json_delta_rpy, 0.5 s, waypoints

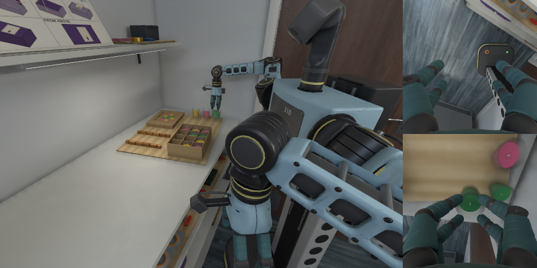R 236 -606 129, 0 0 -100, -33 -94 0, 21, tips 19 -17 130, 19 20 130, -19 19 130, -19 -18 131. L 331 330 209, 0 0 -100, 0 -100 0, 76, tips 19 46 131, 19 -46 131, -19 -46 131, -19 46 131. Base. Camera 423 534 555, -7 -87 -48, -100 8 1

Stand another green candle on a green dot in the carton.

{"right": {"position": {"x": 52.5, "y": 87.6, "z": 42.5}, "rotation": {"roll": 0.0, "pitch": 0.1, "yaw": 0.0}, "grip": 0.05, "thumb": {"thumb_x": -0.8, "thumb_y": 14.1, "thumb_z": -6.1}, "index": {"index_x": 0.0, "index_y": -23.0, "index_z": -10.0}, "middle": {"middle_x": 0.0, "middle_y": -24.0, "middle_z": -10.0}, "ring": {"ring_x": 0.0, "ring_y": 24.1, "ring_z": -11.0}}, "left": {"position": {"x": 0.2, "y": 0.1, "z": 0.0}, "thumb": {"thumb_x": 0.0, "thumb_y": -0.2, "thumb_z": 0.0}, "index": {"index_x": 0.0, "index_y": 0.3, "index_z": 0.0}, "middle": {"middle_x": 0.0, "middle_y": -0.6, "middle_z": 0.3}, "ring": {"ring_x": 0.0, "ring_y": 0.3, "ring_z": 0.0}}}
